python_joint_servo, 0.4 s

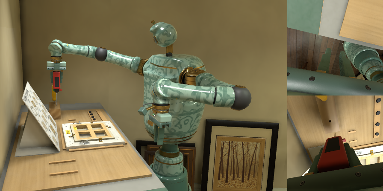R joints 115 49 -106 54 -119 118 63, 560 -469 1143, 1 -1 -100, -99 16 -1, 42. L joints 81 84 -73 123 -127 114 -8, 358 391 1045, 0 0 -100, -16 -99 0, 21. Torso joints 367. Base. Camera 925 1208 1450, -50 -84 -22, -86 50 5
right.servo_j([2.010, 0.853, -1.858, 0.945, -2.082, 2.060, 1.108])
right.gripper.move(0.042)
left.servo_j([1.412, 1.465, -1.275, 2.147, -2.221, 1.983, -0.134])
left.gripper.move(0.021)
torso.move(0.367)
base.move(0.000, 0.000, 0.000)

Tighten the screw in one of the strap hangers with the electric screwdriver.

right.servo_j([1.974, 0.818, -1.757, 1.286, -2.077, 2.048, 1.501])
right.gripper.move(0.032)
left.servo_j([1.411, 1.466, -1.275, 2.148, -2.221, 1.982, -0.134])
